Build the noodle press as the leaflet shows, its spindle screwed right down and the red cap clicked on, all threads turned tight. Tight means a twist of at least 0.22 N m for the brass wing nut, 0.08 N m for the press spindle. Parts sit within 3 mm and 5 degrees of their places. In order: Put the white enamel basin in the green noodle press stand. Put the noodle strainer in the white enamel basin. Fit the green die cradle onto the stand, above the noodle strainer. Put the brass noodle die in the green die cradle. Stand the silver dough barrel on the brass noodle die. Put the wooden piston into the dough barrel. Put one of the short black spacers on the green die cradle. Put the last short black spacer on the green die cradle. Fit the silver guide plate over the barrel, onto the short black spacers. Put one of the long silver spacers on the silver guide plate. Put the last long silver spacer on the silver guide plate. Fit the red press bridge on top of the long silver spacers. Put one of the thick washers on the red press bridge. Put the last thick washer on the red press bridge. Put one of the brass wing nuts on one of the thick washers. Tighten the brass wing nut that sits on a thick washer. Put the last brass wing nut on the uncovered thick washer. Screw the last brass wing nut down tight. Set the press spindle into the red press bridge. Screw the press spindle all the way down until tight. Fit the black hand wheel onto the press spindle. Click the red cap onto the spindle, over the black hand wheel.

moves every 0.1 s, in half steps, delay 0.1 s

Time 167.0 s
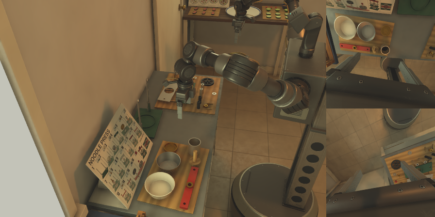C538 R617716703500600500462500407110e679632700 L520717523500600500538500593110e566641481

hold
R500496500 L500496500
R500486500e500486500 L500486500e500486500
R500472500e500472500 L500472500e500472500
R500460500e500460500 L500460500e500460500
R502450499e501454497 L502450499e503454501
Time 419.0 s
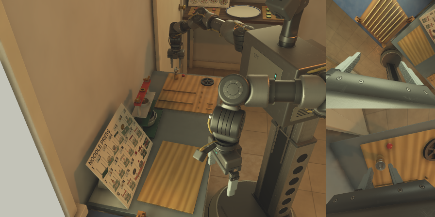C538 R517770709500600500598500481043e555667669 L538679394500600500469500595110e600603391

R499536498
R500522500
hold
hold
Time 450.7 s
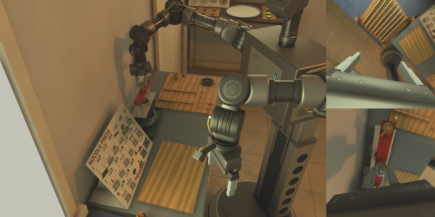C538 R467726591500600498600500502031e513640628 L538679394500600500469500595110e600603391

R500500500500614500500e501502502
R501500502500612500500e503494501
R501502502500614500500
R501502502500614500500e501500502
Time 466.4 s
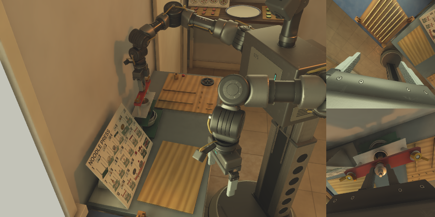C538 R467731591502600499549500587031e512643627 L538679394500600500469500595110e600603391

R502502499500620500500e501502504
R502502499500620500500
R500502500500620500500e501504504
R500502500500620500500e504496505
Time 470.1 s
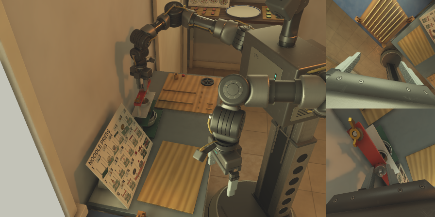C538 R467732591499600498578499438031e513644629 L538679394500600500469500595110e600603391

R500500500501570502500e501504502
R500500500500560500500e502492499
R500500500500548500500
R501500502500542500500e499494498
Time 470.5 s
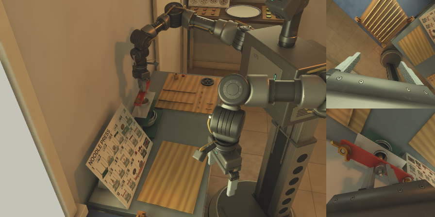C538 R467732591499600499546500411031e513644629 L538679394500600500469500595110e600603391

R501500502500538500500
R501500502500530500500
R501500502500522500500
R500500500500498500500
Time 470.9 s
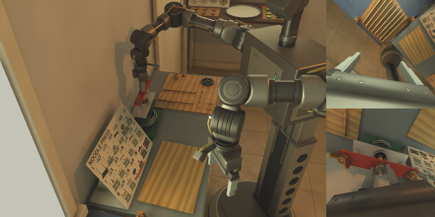C538 R467732591498600499527500404031e513644629 L538679394500600500469500595110e600603391

hold
hold
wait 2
R500500500500498500512
hold
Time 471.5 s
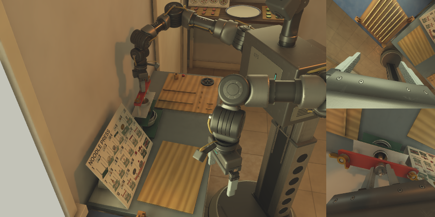C538 R467732591498600499530500405031e513644629 L538679394500600500469500595110e600603391

hold
hold
hold
R502494499
R502488499
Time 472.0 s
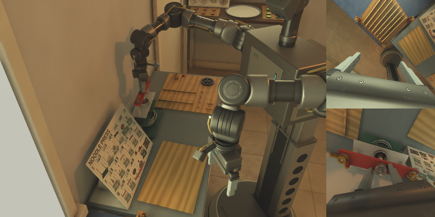C538 R467732591498600499531500405043e513644629 L538679394500600500469500595110e600603391

R503472501
R504458505e507470502
R515446511e518454512
R527444520500500500503e525460525
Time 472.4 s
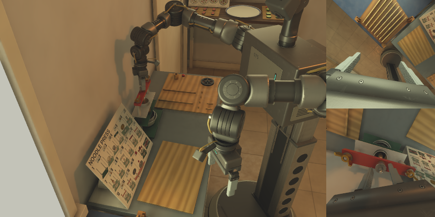C538 R467727592498600499531500405043e514641629 L538679394500600500469500595110e600603391

R545456534500498500500e534478545
R561478547500496500505e545492562
R573506562500494500500e552514574
R580528568499490498505e559530580
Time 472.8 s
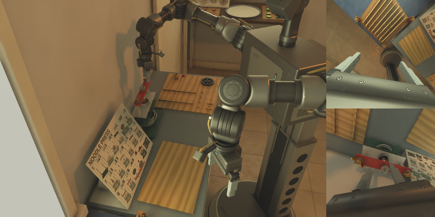C538 R477719599498600499533500405050e524636642 L538679393500600500469500595110e600603391

R581544571499488498500e563542581
R582552573501488497505e566546575
R579552572502488499500
R579554572500486500505
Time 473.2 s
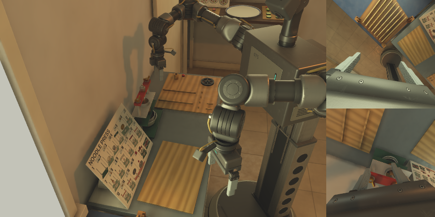C538 R494728613499600499540500408060e537645657 L538679394500600500469500595110e600602391

R578554575500486500500
R577554577501488497506
R575554576501488497500
R575554576500488500505
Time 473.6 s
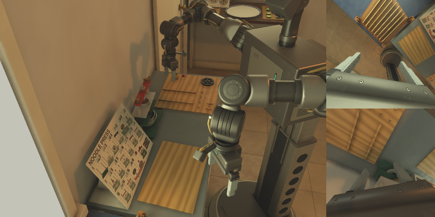C538 R509738628499600499548500412071e555658669 L538679394500600500469500595110e600603391

R575552578500488500500e604548541
R575550578502488499505e600526532
R574550581502486499500e596502525
R572550579502486499505e587486520
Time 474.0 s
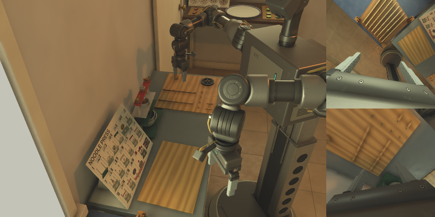C538 R522748642499600499555499416081e571664675 L538679394500600500469500595110e600603391

R572550581502488499500
R572548579500488500505
R572550581500488500500
R574552581500488500506e574504502
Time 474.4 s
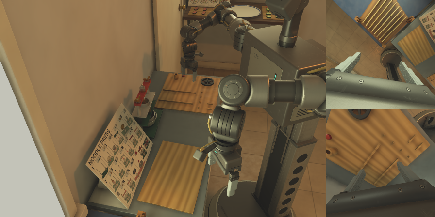C538 R537758658500600499562499422091e588662677 L538679394500600500469500595110e600603391

R574552581501486502500e568506499
R571552578501486502505e555504498
R573554577502488499500e542506497
R570554576502488499503e537512496
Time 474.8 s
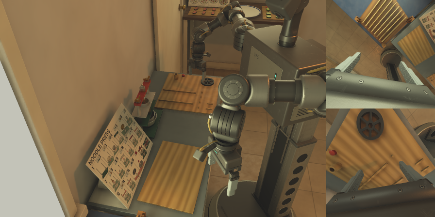C538 R554770676500600499570499429102e603663677 L538679394500600500469500595110e600603391

R566554571502490499500
R561554564500490500500
R547544550
R536534538501496502500
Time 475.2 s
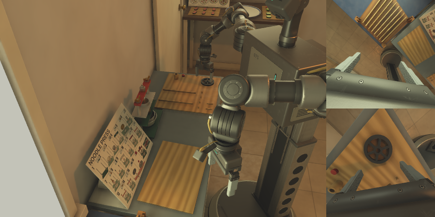C538 R567781689500600499575499434105e606666677 L538679394500600500469500595110e600603391

R522522524
R513514512
R506506504502500499500
hold
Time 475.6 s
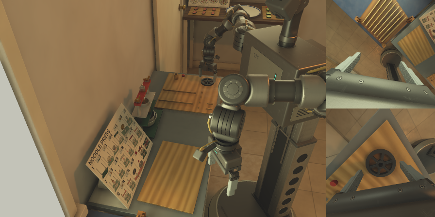C538 R571785694500600500576500435105e607668677 L538679394500600500469500595110e600603391

hold
hold
hold
R501512502
R501522504e495520498
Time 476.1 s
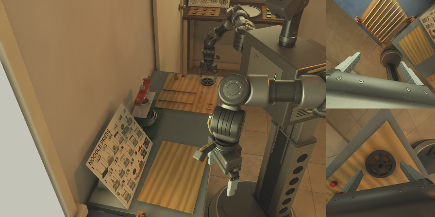C538 R571786694500600500576500435105e606668677 L538679394500600500469500595110e600603391

R501528504e509540495
R503526501e520546490
R502518499e516536492
hold
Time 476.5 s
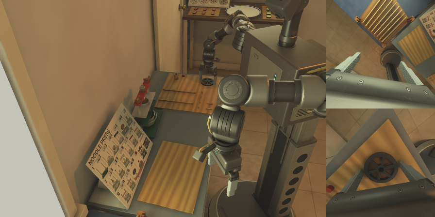C538 R571791694500600500576500435105e609676675 L538679394500600500469500595110e600602391

hold
hold
R500500500500500500460
R500500500500500500460
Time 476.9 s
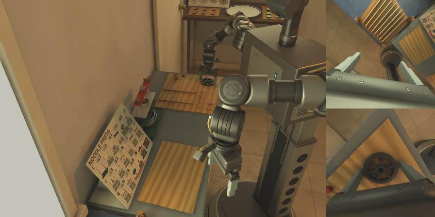C538 R571791694500600500576500435105e609676675 L538679394500600500469500595110e600602390

R500500500500500500460
R500500500500500500460
R500500500500500500460
R500500500500500500490
R500500500500500500490
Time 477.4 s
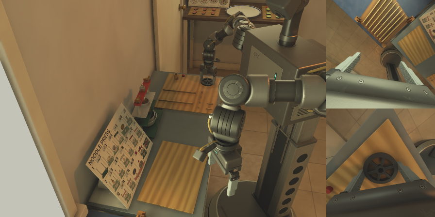C538 R571791694500600500576500435091e609676675 L538679394500600500469500595110e600602390

R500500500500500500490
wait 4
R500494500
R499488498e513502499
R499472496e523498498
R495458491e523488500
